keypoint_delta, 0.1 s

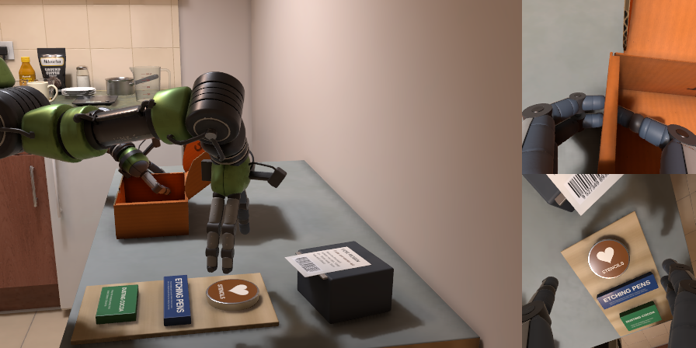R -44 340 812, 1 100 0, -22 0 -98, 126, tips 0 -75 145, 12 74 146, -12 74 146. L -227 419 1324, 69 71 13, 17 1 -98, 5, tips 0 11 128, 12 -11 130, -12 -11 130. Base. Camera 444, 0 27 96, 100 0 0

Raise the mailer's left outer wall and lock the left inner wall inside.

R500500500t500500500i500499500m500500500 L500500499499499505501499496t500504506i500494507m500494507 B500500500
